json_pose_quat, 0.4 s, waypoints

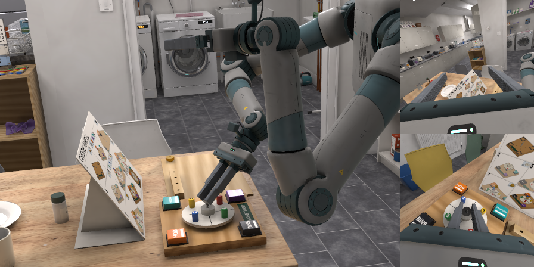R 569 122 94, 61 50 -62, 63 -78 -1, 25. L 572 207 539, 70 -70 -14, -71 -70 -11, 128. Base. Camera 484 1402 738, 7 -94 -33, -100 -5 -6
{"right": {"position": [0.569, 0.122, 0.094], "rotation": [0.150, -0.851, -0.295, -0.408], "gripper": 0.025}, "left": {"position": [0.572, 0.207, 0.539], "rotation": [0.216, 0.683, -0.325, 0.618], "gripper": 0.128}, "base": [0.000, 0.000, 0.000]}

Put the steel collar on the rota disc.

{"right": {"position": [0.569, 0.122, 0.079], "rotation": [0.150, -0.851, -0.296, -0.408], "gripper": 0.000}, "left": {"position": [0.573, 0.207, 0.539], "rotation": [0.216, 0.683, -0.325, 0.617]}}
